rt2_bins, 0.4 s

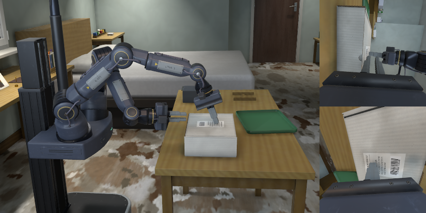R 703 -162 103, 34 0 -94, -94 -1 -34, 0. L 565 -163 119, 96 26 -9, 9 0 100, 13. Base. Camera 692 -1693 643, -14 94 -30, 99 14 -4

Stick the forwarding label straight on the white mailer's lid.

0 141 128 120 128 128 128 255 111 177 154 128 128 128 224 128 128 128
